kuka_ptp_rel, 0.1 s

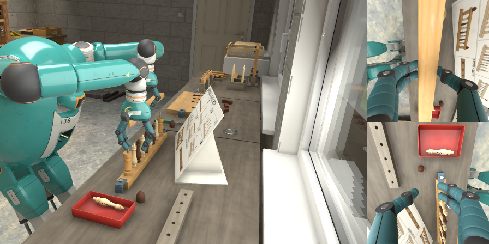R joints 105 70 -72 106 99 -90 -119, 490 -205 183, 0 0 -100, -100 3 0, 37, tips 0 -28 145, 12 27 146, -12 27 146. L joints 101 62 -59 121 -82 98 82, 409 129 202, 0 0 -100, 100 -1 0, 30, tips 0 23 145, 12 -24 146, -12 -24 146. Torso joints 421. Base. Camera 806 -1041 594, -19 92 -35, 97 22 6

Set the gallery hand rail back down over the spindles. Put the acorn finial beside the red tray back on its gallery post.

R: PTP_REL {A1 -1.90, A2 -0.37, A3 -0.45, A4 -1.69, A5 -1.56, A6 1.69, A7 -1.91}
R: GRIP(37.8)
L: PTP_REL {A1 0.91, A2 -3.10, A3 -0.79, A4 -2.73, A5 -0.86, A6 0.15, A7 0.34}
L: GRIP(14.7)
